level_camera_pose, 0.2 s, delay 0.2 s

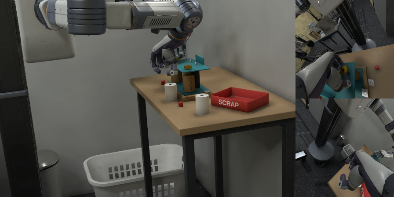R 25 362 1485, 0 100 0, -60 0 80, 21, tips 16 21 107, 17 72 107, 6 44 74, -10 40 66, -21 39 59. L 84 424 1973, 0 100 1, 73 -1 69, 12, tips 17 -27 106, 18 -65 108, 7 -44 68, -10 -40 60, -21 -40 55. Base. Camera 540, -2 28 96, 100 8 0
R506591621500600500440500580021t500500500i500500500m500500500r500500500l500500500 L521606743500600501573499569012t500500500i500500500m500500500r500500500l500500500 B500500500

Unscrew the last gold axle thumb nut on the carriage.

R506590621500600500440500580022t500499500l500500499 L521606744500600500491500600000t501494498i501507498m500500496r500500498l500499497
